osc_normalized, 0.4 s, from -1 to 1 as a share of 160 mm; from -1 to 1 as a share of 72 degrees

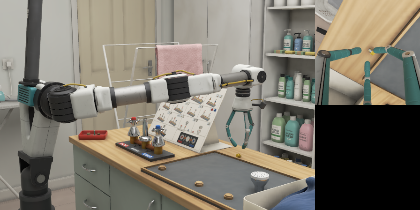R 744 -385 935, 0 0 -100, -100 -6 0, 34, tips 0 -23 199, 20 11 199, -21 11 199. Base. Camera -575 -1607 1430, 58 79 -18, 81 -59 -1

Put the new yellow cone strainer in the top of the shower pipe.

[0.000, -0.003, -0.009, 0.000, 0.000, 0.000, 0.61, 0.000, 0.000, 0.000, 0.000, 0.000, 0.000, 0.000, 0.000, 0.000, 0.000, 0.000, 0.000]
